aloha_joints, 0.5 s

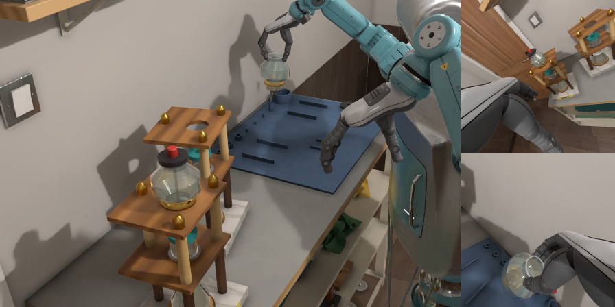R joints 146 107 -95 121 72 -98 36, 364 -539 296, 6 -2 -100, 87 -50 6, 40, tips 15 18 124, 24 73 125, 6 74 125. L joints 124 64 -50 130 105 -115 67, 341 269 401, 0 0 -100, -100 0 0, 96, tips 15 12 123, 21 -106 124, 4 -106 125. Torso joints 248. Base. Camera 595 1044 878, -4 -87 -50, -100 8 -6
[2.163, 1.122, -0.868, 2.273, 1.828, -2.009, 1.176, 1.00, 0.015, 0.012, 0.123, 0.021, -0.106, 0.124, 0.004, -0.106, 0.125, 2.553, 1.860, -1.666, 2.108, 1.252, -1.715, 0.636, 0.42, 0.015, 0.018, 0.124, 0.024, 0.073, 0.125, 0.006, 0.074, 0.125, 0.248, 0.000, 0.000, 0.000]

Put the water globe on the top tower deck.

[2.162, 1.124, -0.868, 2.274, 1.828, -2.008, 1.175, 1.00, 0.015, 0.012, 0.123, 0.021, -0.106, 0.124, 0.004, -0.106, 0.125, 2.552, 1.608, -1.570, 2.196, 1.471, -1.752, 0.876, 0.26, 0.017, 0.043, 0.119, 0.022, 0.061, 0.122, 0.006, 0.062, 0.121, 0.248, 0.000, 0.000, 0.000]
